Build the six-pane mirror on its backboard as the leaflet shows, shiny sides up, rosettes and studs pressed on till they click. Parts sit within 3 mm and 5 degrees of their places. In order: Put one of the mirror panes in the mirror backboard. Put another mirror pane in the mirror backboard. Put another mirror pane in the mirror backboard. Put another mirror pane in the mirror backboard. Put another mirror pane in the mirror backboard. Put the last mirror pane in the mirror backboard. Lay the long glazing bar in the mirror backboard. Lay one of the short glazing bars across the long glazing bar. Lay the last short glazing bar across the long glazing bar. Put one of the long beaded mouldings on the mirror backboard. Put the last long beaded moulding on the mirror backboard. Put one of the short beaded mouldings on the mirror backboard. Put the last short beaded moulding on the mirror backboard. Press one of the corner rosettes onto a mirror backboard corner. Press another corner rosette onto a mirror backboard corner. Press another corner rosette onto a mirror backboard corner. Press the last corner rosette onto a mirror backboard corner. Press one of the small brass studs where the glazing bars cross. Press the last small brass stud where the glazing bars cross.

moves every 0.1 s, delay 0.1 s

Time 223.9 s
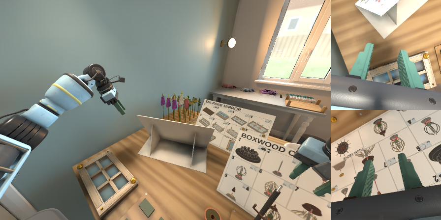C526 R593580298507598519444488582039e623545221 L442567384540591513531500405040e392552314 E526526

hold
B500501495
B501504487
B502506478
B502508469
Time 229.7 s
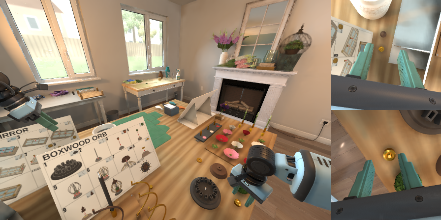C526 R573630314500600500454500589039e626564258 L383567349531591528567500426040e365552264 E503526

R500510501
hold
hold
hold
R502506504
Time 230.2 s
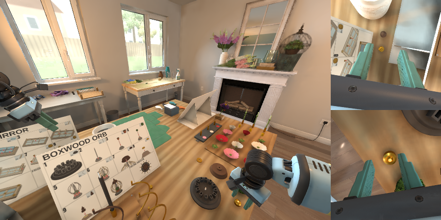C526 R573634314500600500454500589039e625566258 L383567349531591528567500426040e365552264 E503526

R505513507
R504515505
R502513502
R500511501
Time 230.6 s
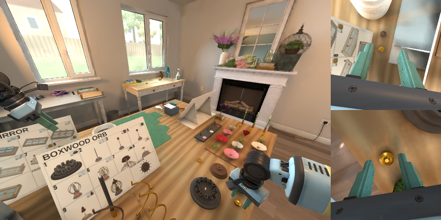C526 R574639316500600500454500589039e624569259 L383567349531591528567500426040e365552264 E503526

R500510500
R500507500
hold
hold
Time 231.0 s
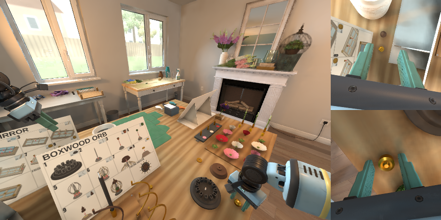C526 R574643316500600500454500589039e624570259 L383567349531591528567500426040e365552264 E503526

hold
R500500500500500500461
hold
hold
hold
